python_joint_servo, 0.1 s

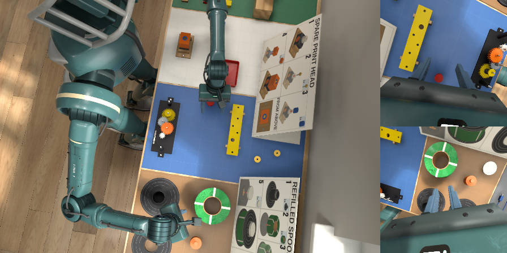R joints -9 61 32 106 75 -99 153, 378 -488 172, 29 17 -94, 50 -87 0, 24. L joints 74 15 -90 96 -105 64 -1, 417 -85 91, 5 -39 -92, -99 -14 1, 62. Torso joints 372. Base. Camera 382 -445 1368, -3 22 -98, 99 16 1
right.servo_j([-0.153, 1.059, 0.555, 1.854, 1.316, -1.728, 2.670])
right.gripper.move(0.024)
left.servo_j([1.287, 0.262, -1.567, 1.674, -1.833, 1.123, -0.014])
left.gripper.move(0.062)
torso.move(0.372)
base.move(0.000, 0.000, 0.000)

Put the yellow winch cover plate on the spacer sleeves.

left.servo_j([1.296, 0.197, -1.536, 1.434, -1.723, 1.123, -0.279])
